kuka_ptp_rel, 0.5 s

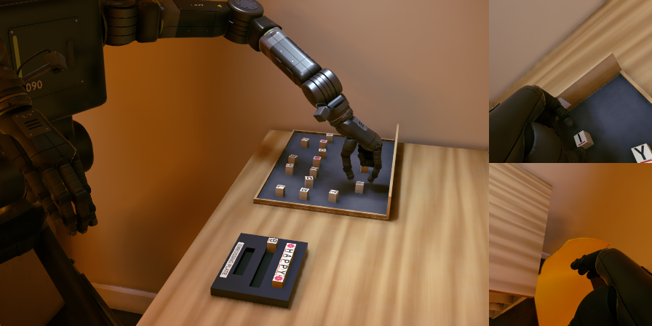R joints 81 68 -66 131 -116 86 -119, 413 -250 245, 0 0 -100, 100 0 0, 96, tips 15 -12 123, 21 106 124, 4 106 125, -13 107 122, -28 104 102. L joints 80 70 -101 86 54 -42 56, 525 478 48, 0 0 -100, -94 -33 0, 17, tips 15 -25 124, 15 -70 125, 6 -43 74, -10 -40 66, -21 -39 60. Torso joints 308. Base. Camera 1027 -663 619, -54 74 -41, 81 59 0

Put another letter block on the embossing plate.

L: PTP_REL {A1 -1.49, A2 -0.67, A3 -0.06, A4 -0.90, A5 -1.14, A6 1.40, A7 1.03}
L: GRIP(8.9)
L: SET_thumb({thumb_x 0.2, thumb_y -4.0, thumb_z 0.0})
L: SET_index({index_x -0.2, index_y 5.5, index_z 0.1})
